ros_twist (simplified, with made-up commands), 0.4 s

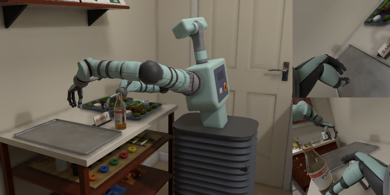R 429 284 88, -61 61 -50, 71 71 0, 81, tips 13 -10 103, 20 89 104, 5 90 105. L 492 515 157, 0 0 -100, -100 9 0, 18, tips 13 -24 105, 21 -54 106, 5 -54 106. Base. Camera -373 1492 508, 45 -86 -25, -89 -46 -2

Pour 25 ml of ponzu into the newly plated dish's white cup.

right_twist: {linear: {x: 0.000, y: 0.000, z: 0.000}, angular: {x: 0.00, y: 0.00, z: 0.00}}
right_gripper: {position: 0.081}
right_thumb: {thumb_x: 0.000, thumb_y: 0.000, thumb_z: 0.000}
right_index: {index_x: 0.000, index_y: 0.000, index_z: 0.000}
right_middle: {middle_x: 0.000, middle_y: 0.000, middle_z: 0.000}
left_twist: {linear: {x: -0.001, y: -0.007, z: 0.003}, angular: {x: 0.00, y: 0.00, z: 0.00}}
left_gripper: {position: 0.017}
left_thumb: {thumb_x: 0.000, thumb_y: 0.000, thumb_z: 0.000}
left_index: {index_x: 0.000, index_y: 0.000, index_z: 0.000}
left_middle: {middle_x: 0.000, middle_y: 0.000, middle_z: 0.000}
cmd_vel: {linear: {x: 0.000, y: 0.000}, angular: {z: 0.000}}
